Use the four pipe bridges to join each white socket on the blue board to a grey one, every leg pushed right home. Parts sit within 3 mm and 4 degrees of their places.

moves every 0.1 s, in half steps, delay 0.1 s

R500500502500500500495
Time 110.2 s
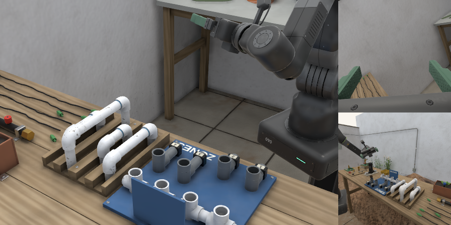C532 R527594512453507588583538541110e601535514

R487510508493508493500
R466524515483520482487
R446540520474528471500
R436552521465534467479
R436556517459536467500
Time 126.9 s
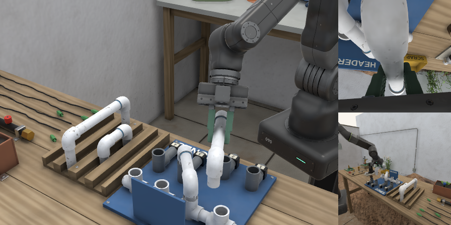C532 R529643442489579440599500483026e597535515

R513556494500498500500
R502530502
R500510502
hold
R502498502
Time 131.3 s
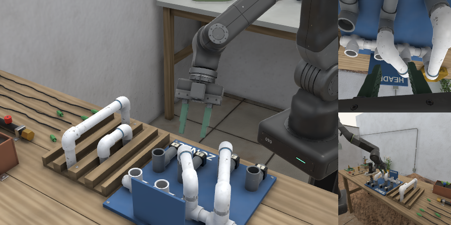C532 R509648465478581446595506470042e587537516

R417510568507522507500
R419512568507522507500
R419510568507522509500
R419510568507520509500
R423510566507518507500
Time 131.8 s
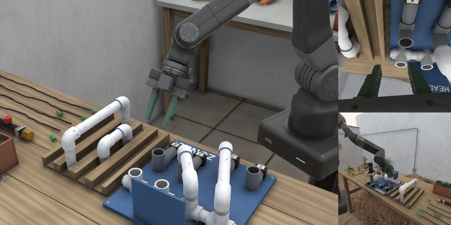C532 R486651483462582457587515453042e576540517

R426510563505514505500
R441508551503508504500
R457506538
R479500519500502502500
R495498505
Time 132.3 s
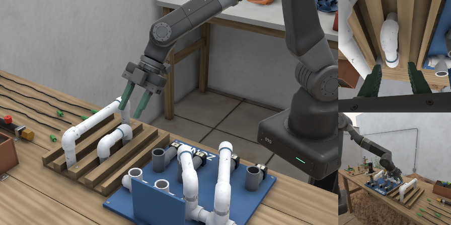C532 R469653497457582462582519446042e566544519

hold
R504498499
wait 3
R504498499
hold
hold
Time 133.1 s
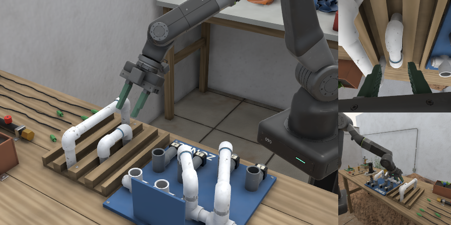C532 R469653497456582463582519446042e566544519

hold
R492518489
R481538480
R472550476
R472552476
R477548477
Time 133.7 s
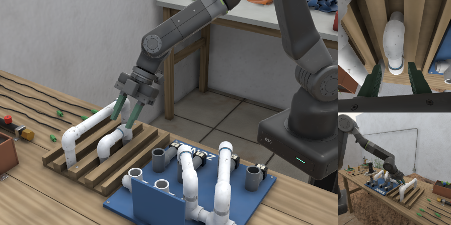C532 R464663492456582463582519446042e556549516

R481538480500500500494
R488526488
R493518491
R497508494
R500502498
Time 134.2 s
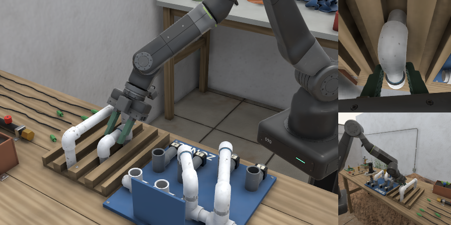C532 R460671489456582463582519446036e550554513

hold
R502498502500500500480
hold
hold
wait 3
R504470499
